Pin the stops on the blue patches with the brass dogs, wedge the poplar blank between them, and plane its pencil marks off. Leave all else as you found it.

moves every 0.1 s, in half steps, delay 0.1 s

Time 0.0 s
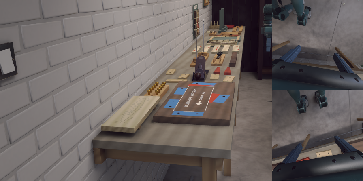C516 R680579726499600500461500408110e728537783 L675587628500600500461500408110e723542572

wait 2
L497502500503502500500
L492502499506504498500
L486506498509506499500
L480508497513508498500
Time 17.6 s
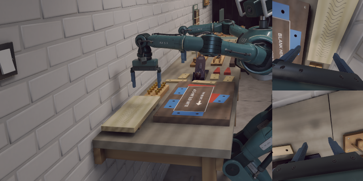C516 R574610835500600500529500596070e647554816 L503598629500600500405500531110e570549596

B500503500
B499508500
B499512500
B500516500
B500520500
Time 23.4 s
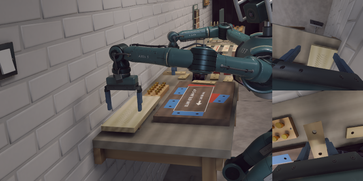C516 R546609732500600501528499596049e620551736 L479598551500600500405500530110e547549519

R496502366e468484483
R500502368e463482479
R503502366e460480474
R505502364e454480469
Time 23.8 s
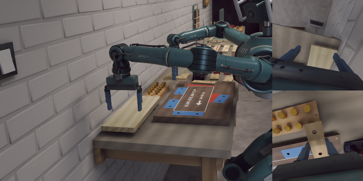C516 R545609704500600501529499596049e612547732 L479598551500600500405500530110e547549519

R506502366e445482460
R507502368497502500500e443480454
R510502368
R510500365
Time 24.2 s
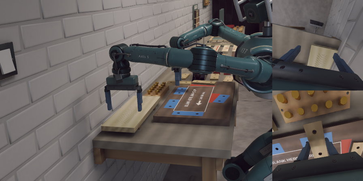C516 R546610676500600500530500595049e600543722 L479598551500600500405500530110e547549519

R511500367
R510502368
R511502367
R511502367e445484404
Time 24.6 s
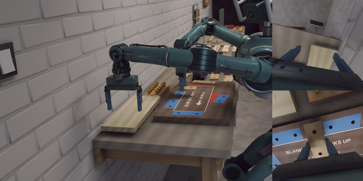C516 R549610647500600500530500595049e587540706 L479598551500600500405500530110e547549519

R511502367
R512500369
R514502368
R516502366498502501500
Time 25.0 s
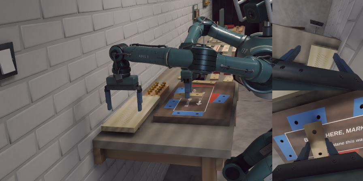C516 R551610620500600500530500595049e577538684 L479598551500600500405500530110e547549519

R516502366
R513500380
R511500401
R507500434
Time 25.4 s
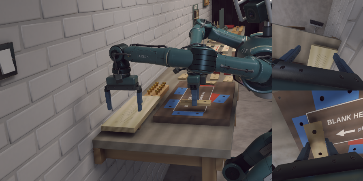C516 R554611593500600500531500595049e574540661 L479598551500600500405500530110e547549519

R504500470
hold
R498500501
hold
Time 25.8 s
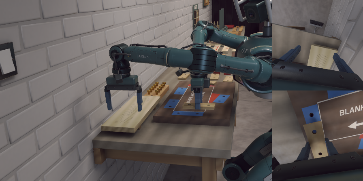C516 R555611587500600500531500595049e574541658 L479598551500600500405500530110e547549519

hold
hold
R473508510
R448518517
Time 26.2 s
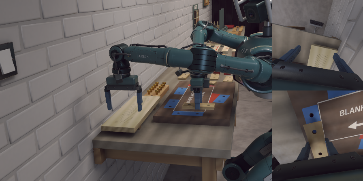C516 R551612588500600500531500595049e574542658 L479598551500600500405500530110e547549519

R442526519500498500500
R454526515
R474524508
R490520503
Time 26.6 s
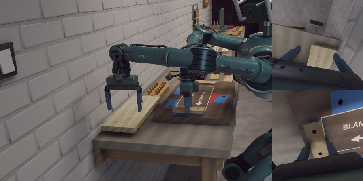C516 R544617591500600500530500595049e572547658 L479598551500600500405500530110e547549519

R499512498
R500506500
hold
hold
R500502500500500500521
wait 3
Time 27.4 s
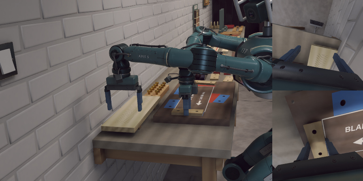C516 R543618591500600500530500595049e572547658 L479598551500600500405500530110e547549519

hold
hold
hold
hold
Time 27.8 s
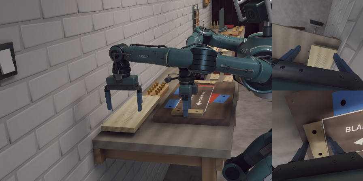C516 R544619591500600500530500595070e572548658 L479598551500600500405500530110e547549519

R501482502
R500450503
R508438529500494500500
R525454573500482500500
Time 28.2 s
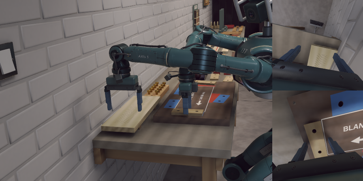C516 R544612591500600500529500596070e573543661 L479598551500600500405500530110e547549519

R540476612500472500500
R546490627500468500500
R550500629502468499500
R548504630502468499500
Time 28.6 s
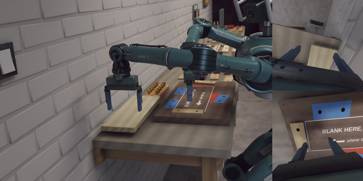C516 R552607614499600500510500599070e578539687 L479598551500600500405500530110e547549519

R550504629500468497500
R551502631500468497500e567504622
R552502630502468499500e580508617
R551502628502466499500e590520613
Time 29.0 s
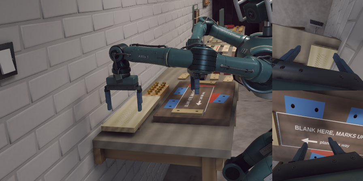C516 R562608641500600500488500599070e591539712 L479598551500600500405500530110e547549519

R554504628502466499500e603528608
R556504627502468499500e615534600
R558502628502468499500e628538588
R560502627500466497500e639544575
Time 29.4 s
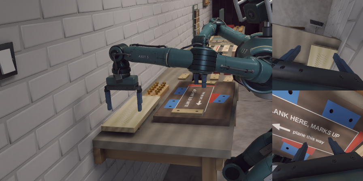C516 R573608667499600500465500594070e615546733 L479598551500600501405500530110e547549519

R562502625502466499500
R563502624502466499500
R564502621502468499500
R568502621502468499500
